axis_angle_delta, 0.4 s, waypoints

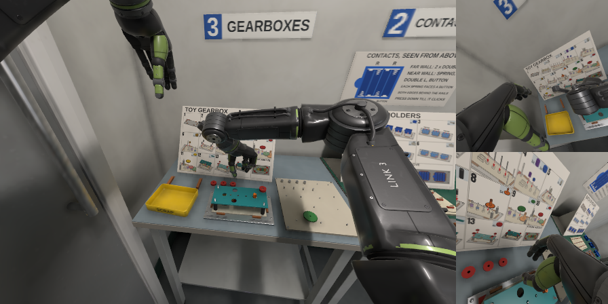R 519 -282 94, -1 -1 -100, 26 -97 1, 33, tips 15 23 125, 24 71 125, 6 71 125, -10 40 66, -21 39 60. L 516 -80 388, -1 0 -100, -94 33 1, 96, tips 15 12 123, 21 -106 124, 4 -106 125, -13 -107 122, -28 -104 102. Base. Camera 105 -40 445, 79 -37 -50, -42 -91 0

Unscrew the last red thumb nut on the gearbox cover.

right position: -6.2 -3.9 -0.4; rotation: -0.02 0.00 -1.00 36.4; gripper: 3.4; thumb: 0.0 0.0 0.0; index: 0.0 0.0 0.0; middle: 0.0 0.1 0.0; ring: 0.0 0.0 0.0; little: 0.0 0.0 0.0
left position: 0.0 0.0 0.0
base: 0.0 0.0 0.0
